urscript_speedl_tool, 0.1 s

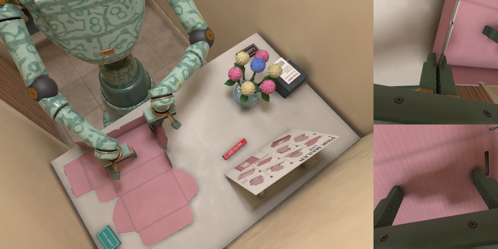R -276 1130 267, 3 100 1, -89 3 -45, 100. L -121 1014 387, -15 99 -7, -87 -17 -47, 2. Base. Camera 1148, -1 94 35, 100 1 0

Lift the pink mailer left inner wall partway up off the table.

speedl(in_tool([0.000, 0.000, 0.000, 0.00, 0.00, 0.00]), a=5) # right
rq_move(23) # right
speedl(in_tool([-0.001, -0.095, 0.038, -0.21, 0.03, 0.01]), a=5) # left
rq_move(185) # left
set_base([0.000, 0.000, 0.00])
